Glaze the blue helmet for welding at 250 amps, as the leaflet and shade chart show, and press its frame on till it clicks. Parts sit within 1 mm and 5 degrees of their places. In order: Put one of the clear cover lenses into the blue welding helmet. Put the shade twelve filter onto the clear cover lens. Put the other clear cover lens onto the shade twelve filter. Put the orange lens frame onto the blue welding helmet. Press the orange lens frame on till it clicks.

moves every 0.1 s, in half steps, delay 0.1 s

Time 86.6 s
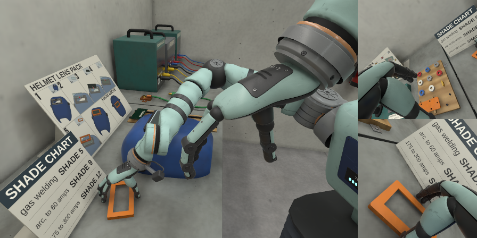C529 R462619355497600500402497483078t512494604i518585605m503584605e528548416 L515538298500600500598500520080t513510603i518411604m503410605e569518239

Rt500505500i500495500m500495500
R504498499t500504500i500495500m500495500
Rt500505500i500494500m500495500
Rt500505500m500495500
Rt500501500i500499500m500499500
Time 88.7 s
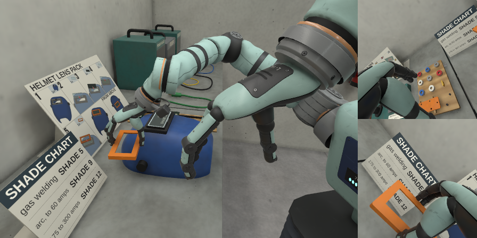C529 R468579368497600499400497501061t513502605i517575605m503576605e540530425 L515538298500600500598500520080t513510603i518411604m503410605e569518239

R541470590502516500500
R543480592502514500500
R543494592502512498500
R541504590502510498500
R536510577500508498500
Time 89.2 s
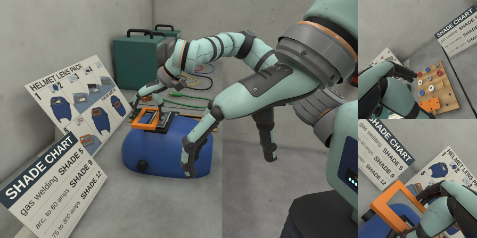C529 R479574393497600499401497514061t513502605i517575605m503576605e555530442 L515538298500600500598500520080t513510603i518411604m503410605e569518239

R529514562
R522510545
R516506530502500500500
R509500515
hold
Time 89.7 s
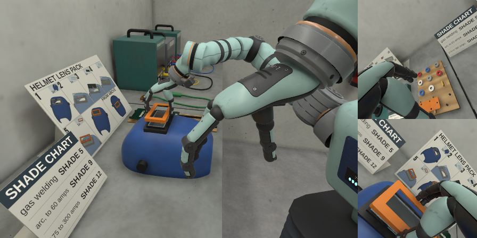C529 R485577407497600499401498516061t513502605i517575605m503576605e567535452 L515538298500600500598500520080t513510603i518411604m503410605e569518239

R504496497
hold
R504498497
R505506493507500505500
R506514487512500508500
R504512489t500517500
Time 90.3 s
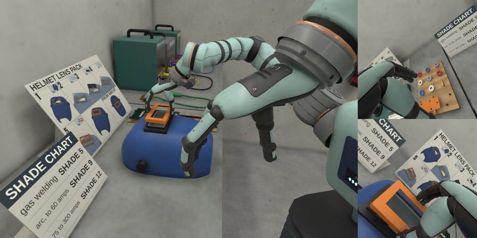C529 R485578407496600501401496516061t513502605i517575605m503576605e567536452 L515538298500600500598500520080t513510603i518411604m503410605e569518239

R503508495
R502502500500498502500
R500498502
R500498502497500496500
R502500502495500493500
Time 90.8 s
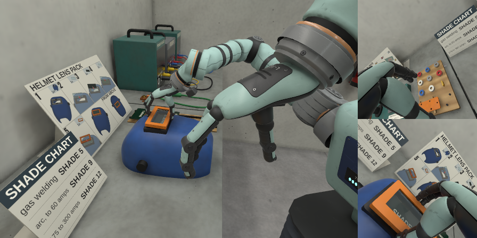C529 R485581406493600505401493515061t513502605i517575605m503576605e566536452 L515538298500600500598500520080t513510603i518411604m503410605e569518239

R502500500495500495500
R502500500497500496500
R502500500
R504500499
hold
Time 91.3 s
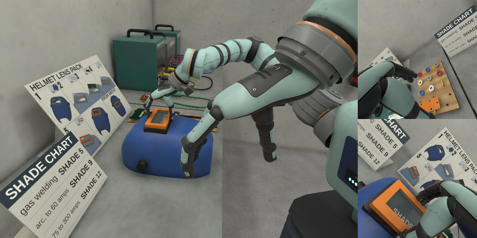C529 R485582406498600501401498515061t513502605i517575605m503576605e566536452 L515538298500600500598500520080t513510603i518411604m503410605e569518239

hold
Rt499513500i500491500m500496500
Rt500504500i500497500m500499500
Rt500499500i500501500m500501500
Rt500499500i500501500m500501500
Rt500498500i500502500m500502500
Rt500498500i500502500m500502500
Rt500497500i500503500m500503500
Rt500499500i500503500m500504500
Rt500499500i500503500
hold
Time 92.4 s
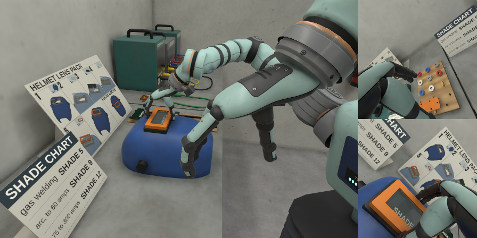C529 R485582406498600501401498515071t513498605i518581605m503581605e566536452 L515538298500600500598500520080t513510603i518411604m503410605e569518239

Rt500499500
R502494498
R502488498
R502482498498500498500
R502480498497502496500
R502486500
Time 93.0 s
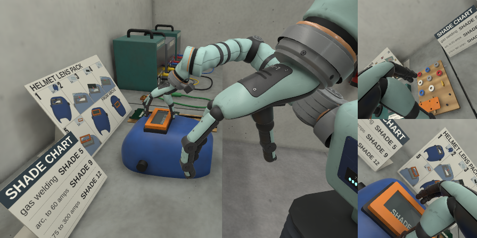C529 R485580406499600500401499516073t513497605i518582605m503582605e566536451 L515538298500600500598500520080t513510603i518411604m503410605e569518239

R502492500500500500500
hold
R504496497
Rt500502500i500497500m501498500
Rt500508500i500491500m501492500
Rt500511500i500488500m500488500
Rt500511500i500488500m500488500
